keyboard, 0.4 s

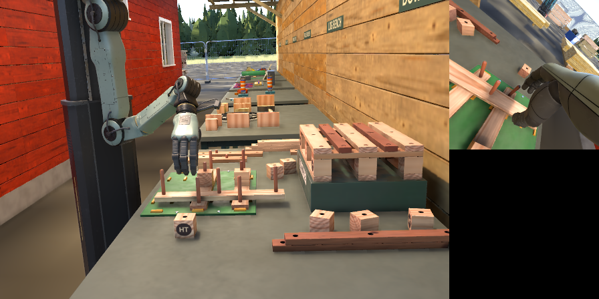R -114 331 1243, 1 100 0, -7 0 -100, 67, tips 19 13 148, 27 99 150, 5 99 150, -16 100 145. Base. Camera 459, -1 22 97, 100 5 0

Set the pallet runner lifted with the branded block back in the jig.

> d61 r2 s10 q3
